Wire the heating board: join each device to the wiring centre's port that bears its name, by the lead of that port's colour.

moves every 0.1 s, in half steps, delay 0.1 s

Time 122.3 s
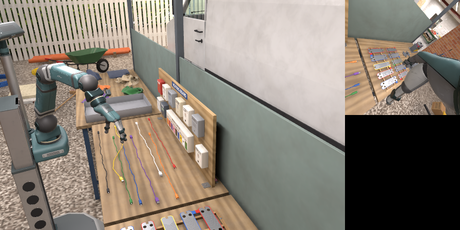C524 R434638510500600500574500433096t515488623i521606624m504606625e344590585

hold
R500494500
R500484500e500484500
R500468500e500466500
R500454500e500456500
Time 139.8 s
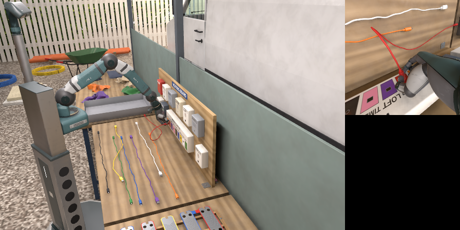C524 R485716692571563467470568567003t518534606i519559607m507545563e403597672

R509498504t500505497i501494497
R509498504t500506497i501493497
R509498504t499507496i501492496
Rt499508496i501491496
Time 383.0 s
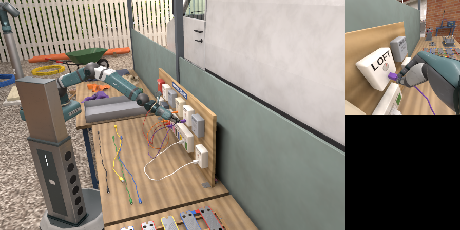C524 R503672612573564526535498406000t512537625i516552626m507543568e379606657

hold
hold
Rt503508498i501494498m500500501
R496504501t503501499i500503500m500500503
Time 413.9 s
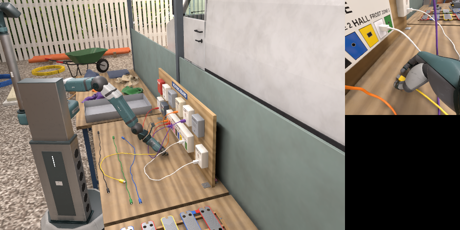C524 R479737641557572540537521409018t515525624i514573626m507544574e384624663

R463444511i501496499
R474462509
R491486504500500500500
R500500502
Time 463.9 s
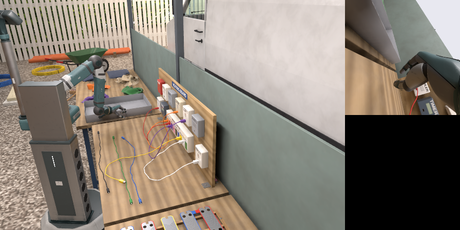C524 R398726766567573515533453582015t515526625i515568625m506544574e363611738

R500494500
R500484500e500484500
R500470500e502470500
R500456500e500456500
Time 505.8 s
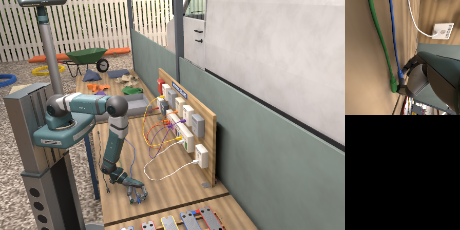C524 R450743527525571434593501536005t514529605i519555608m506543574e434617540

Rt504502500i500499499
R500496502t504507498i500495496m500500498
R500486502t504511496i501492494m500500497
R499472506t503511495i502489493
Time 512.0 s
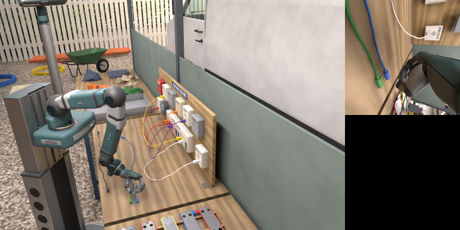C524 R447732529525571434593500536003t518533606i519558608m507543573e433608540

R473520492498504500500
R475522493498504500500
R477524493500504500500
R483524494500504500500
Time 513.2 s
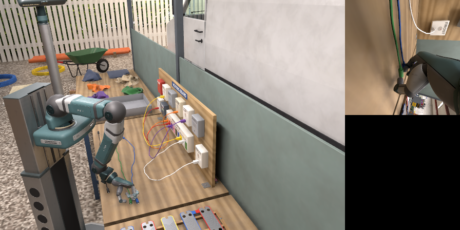C524 R436742527522570432596499529011t518529606i517566607m507544574e432623534

R498474491
R511458498500500500500
R522456501502498500500
R534460503502496500500
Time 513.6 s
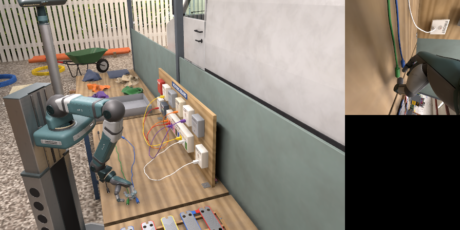C524 R435738525520570431596500529011t518529606i517566608m507544574e431618533

R542462505502494500500
R550466507500492500500
R556470506500492500500
R544480505500494500500
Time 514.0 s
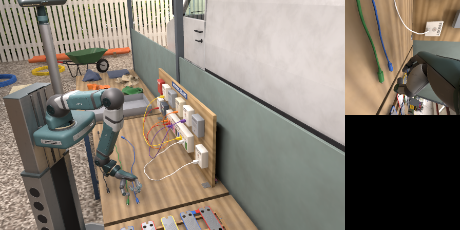C524 R443730526523571433595500533011t518529606i517566608m507544574e431606538

R520490504
hold
hold
hold
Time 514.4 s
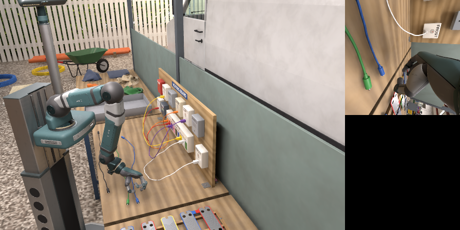C524 R449728527525571434594500535011t518529606i517566608m507544574e431602540

R497520503
R494540507
R494548507500498500500
R497542505
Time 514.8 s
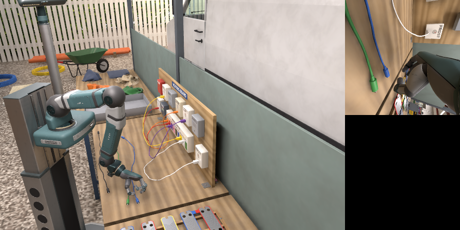C524 R448733528525571434593500535011t518529606i517566608m507544574e432606540

R497536503
R498532500
R500528498
R502524498500502498500
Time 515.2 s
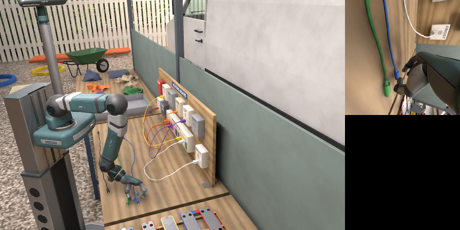C524 R448741528525571434593500536011t518529606i517566608m507544574e434617540

R506518501502500498500
R510512502
R507506504
hold
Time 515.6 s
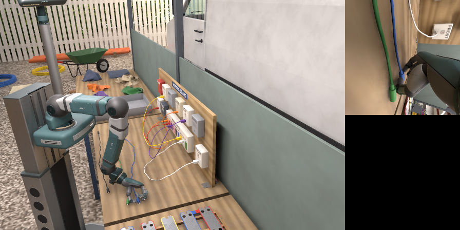C524 R449744528525571434593499536011t517529606i517565608m507544574e434619540

hold
hold
hold
R500500498t501505500i501495500
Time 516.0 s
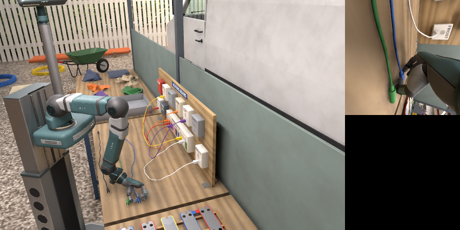C524 R449744529526571435593499536011t517529606i517565608m507544574e434619540

hold
hold
Ri500495500
Ri500495500
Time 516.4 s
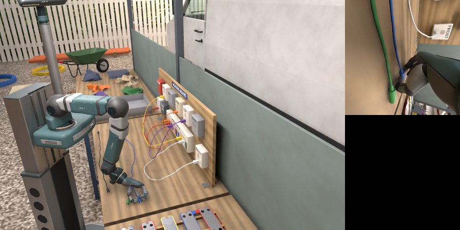C524 R450744528526571435593499536004t517533606i518561608m507544574e434619540

R500500500t500498500i500498500
Rt501501498i501497498m500500499
Rt501507497i502494496m500500497
R498492500t501508496i501494496
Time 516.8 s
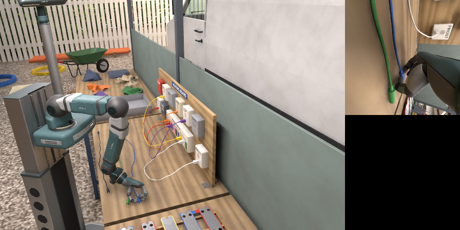C524 R450744528526571435593499536004t518532606i519558607m507544574e434619540

R498482500t500504499i500496499m500500497
R499470504t500504499m500500497
R498460508i501495498m500500497
R496456509500498500500t500505498i501494497m500500497
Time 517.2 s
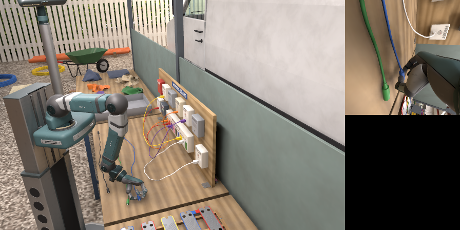C524 R449739529526571435593499536002t518534606i518559608m507544570e434615540

R496460507
R499476504m500500497
hold
hold
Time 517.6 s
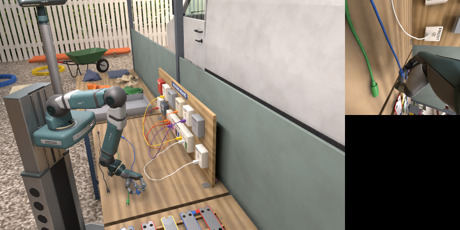C524 R449732530526571435593499537002t518534606i518558608m507544566e433607542

Rm500500497
R501496504500498500500
R511480523495488503500
R521464547492478507500m500501499
R520462570490470508500
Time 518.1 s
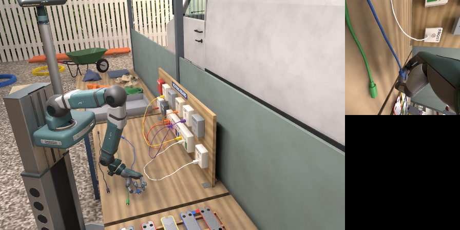C524 R450731532528571435592500540002t518534606i518558608m507544564e433606544

R515468583490466508500
R512476588491466506500
R509480592491466506500
R507482593491464506500
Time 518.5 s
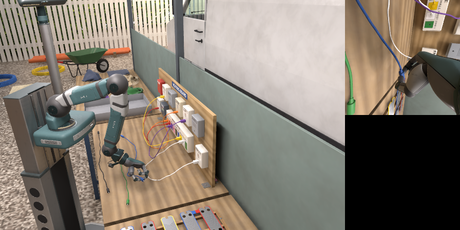C524 R454723551540567438578510562003t518534606i518558608m507545563e434596562

R509482594491464506500t500506498i502493497
R507486591491466506500t500505498i501494497
R507486593491466504500t500506498i501493497
R507486593491466504500t500505498i501494497
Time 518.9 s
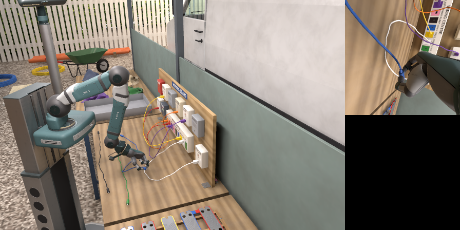C524 R456720570553565445559518579003t518534606i519558608m507545563e433590577

R509486594491466506500
R508486596489464506500t500506497i501493496
R508486596489464504500
R510486598489466504500t500507497i501492496
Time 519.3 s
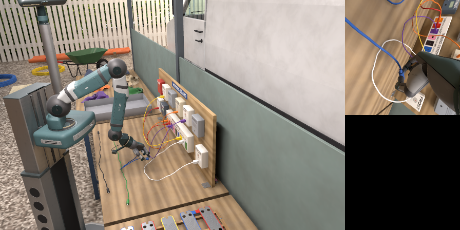C524 R458717590563563455536527589003t518534606i518558608m507545563e427584591

R512488599489466504500t500508496i502491495
R514488599489466506500t500510495i502490494
R517486602487466505500t501511495i502489493
R521486603487468505500t501512494i502488492
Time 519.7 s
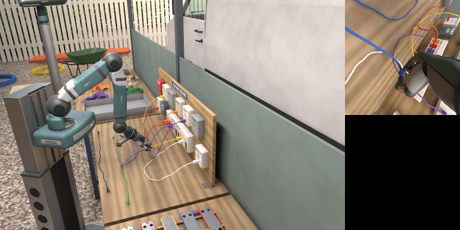C524 R461714608570562465516535592003t517534606i519558608m507545563e422581600

R527486604485468505500
R534488601485470505500
R541488597485472505500
R553488589485476505500
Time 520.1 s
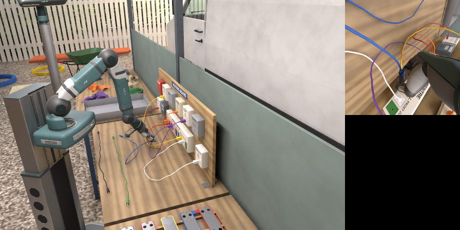C524 R468711632576561476490547588003t517534606i518558608m507545563e415578609

R562490583485480505500
R568494566487484505500
R567496549489490504500
R558496533493494503500
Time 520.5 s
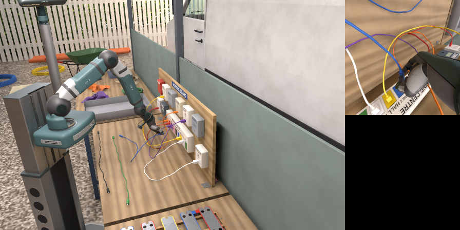C524 R480710646576561480478555581003t517534606i518558608m507545563e415581612

R548496523496498501500
R528498512
Rt501509496i502490495m500501499
Rt501508497i502492496
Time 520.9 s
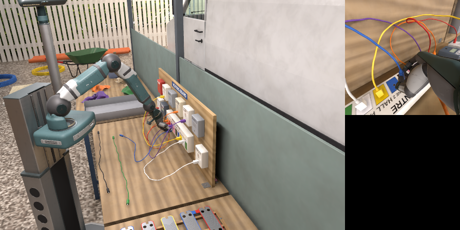C524 R490709651576562479475557578003t517534606i518558608m507545563e418586613

Rt501506498i501493497
Rt501506497
hold
hold
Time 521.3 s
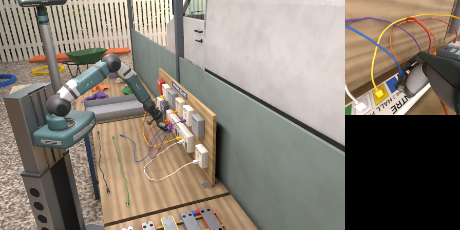C524 R490709651576561479475557578003t518534607i518558609m507546562e418586614

hold
hold
R502502498
R512510492498500502500
R521518486495500503500
